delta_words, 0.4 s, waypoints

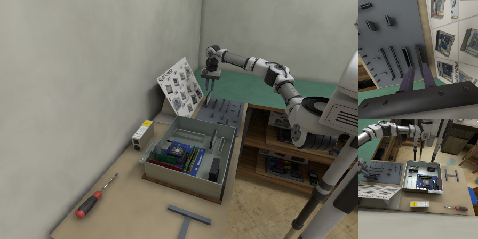R 189 508 1092, 0 100 0, -93 0 36, 22. Base. Camera 623, 0 56 83, 100 0 0

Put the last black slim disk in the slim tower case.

R down 54 away 11 tipaway 1 B500500500
